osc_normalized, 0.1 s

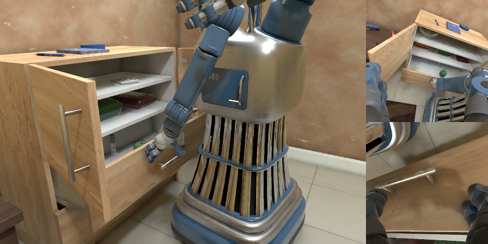R 306 -160 445, -17 -49 -86, 94 -34 0, 105, tips 0 -65 116, 16 64 117, -12 62 118. L 498 164 931, 9 -94 -32, -90 -22 37, 115, tips 0 72 116, 15 -71 117, -15 -71 117. Camera 945 495 877, -71 -63 -33, -66 75 -1

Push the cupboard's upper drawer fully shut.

[0.021, -0.116, -0.001, 0.003, -0.002, 0.013, -0.86, 0.000, 0.000, 0.000, 0.000, 0.000, 0.000, 0.000, 0.000, 0.000, 0.000, 0.000, 0.000, 0.000, 0.000, 0.000, -1.00, 0.000, 0.000, 0.000, 0.000, 0.000, 0.000, 0.000, 0.000, 0.000]
